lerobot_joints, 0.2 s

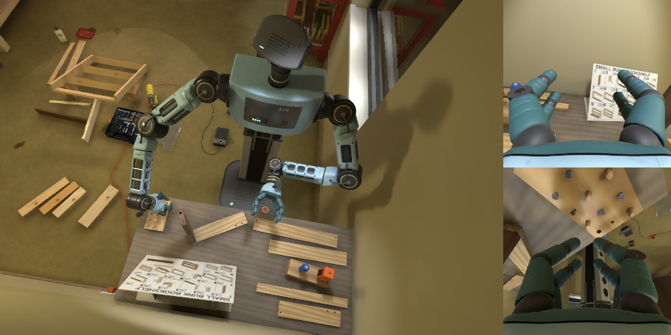R joints 32 52 -55 58 -96 77 -51, 387 -400 95, -27 26 -93, -69 -73 0, 17, tips 19 -17 131, 19 17 131, -19 17 131, -19 -17 131. L joints 39 31 -108 112 -62 -95 -153, 413 54 309, 100 -7 5, -8 -98 19, 84, tips 19 50 131, 19 -50 131, -19 -50 131, -19 50 131. Torso joints 919. Base. Camera 726 -49 1441, -41 1 -91, -15 98 8
{"right_j1.pos": 32.0, "right_j2.pos": 51.6, "right_j3.pos": -55.1, "right_j4.pos": 58.4, "right_j5.pos": -95.6, "right_j6.pos": 77.4, "right_j7.pos": -50.8, "right_grip.pos": 16, "right_thumb_x.pos": 18.6, "right_thumb_y.pos": -17.0, "right_thumb_z.pos": 131.0, "right_index_x.pos": 18.6, "right_index_y.pos": 16.5, "right_index_z.pos": 130.6, "right_middle_x.pos": -18.6, "right_middle_y.pos": 17.0, "right_middle_z.pos": 131.3, "right_ring_x.pos": -18.6, "right_ring_y.pos": -16.8, "right_ring_z.pos": 130.9, "left_j1.pos": 39.2, "left_j2.pos": 30.9, "left_j3.pos": -108.3, "left_j4.pos": 112.1, "left_j5.pos": -61.7, "left_j6.pos": -95.2, "left_j7.pos": -152.9, "left_grip.pos": 75, "left_thumb_x.pos": 19.0, "left_thumb_y.pos": 50.0, "left_thumb_z.pos": 131.2, "left_index_x.pos": 18.6, "left_index_y.pos": -50.1, "left_index_z.pos": 131.1, "left_middle_x.pos": -18.6, "left_middle_y.pos": -50.4, "left_middle_z.pos": 131.3, "left_ring_x.pos": -18.6, "left_ring_y.pos": 50.0, "left_ring_z.pos": 131.3, "t1.pos": 919.3, "forward.pos": 0.0, "left.pos": 0.0, "turn_left.pos": 0.0}

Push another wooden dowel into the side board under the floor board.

{"right_j1.pos": 31.9, "right_j2.pos": 51.1, "right_j3.pos": -55.2, "right_j4.pos": 57.5, "right_j5.pos": -95.7, "right_j6.pos": 77.0, "right_j7.pos": -50.8, "right_grip.pos": 16, "right_thumb_x.pos": 18.6, "right_thumb_y.pos": -17.2, "right_thumb_z.pos": 131.0, "right_index_x.pos": 18.6, "right_index_y.pos": 16.7, "right_index_z.pos": 130.6, "right_middle_x.pos": -18.6, "right_middle_y.pos": 17.3, "right_middle_z.pos": 131.4, "right_ring_x.pos": -18.6, "right_ring_y.pos": -17.5, "right_ring_z.pos": 131.5, "left_j1.pos": 39.2, "left_j2.pos": 30.9, "left_j3.pos": -108.3, "left_j4.pos": 112.1, "left_j5.pos": -61.7, "left_j6.pos": -95.2, "left_j7.pos": -152.9, "left_grip.pos": 75, "left_thumb_x.pos": 19.0, "left_thumb_y.pos": 50.6, "left_thumb_z.pos": 131.1, "left_index_x.pos": 18.6, "left_index_y.pos": -50.5, "left_index_z.pos": 131.0, "left_middle_x.pos": -18.6, "left_middle_y.pos": -50.7, "left_middle_z.pos": 131.2, "left_ring_x.pos": -18.6, "left_ring_y.pos": 50.6, "left_ring_z.pos": 131.2, "t1.pos": 919.4, "forward.pos": 0.0, "left.pos": 0.0, "turn_left.pos": 0.0}
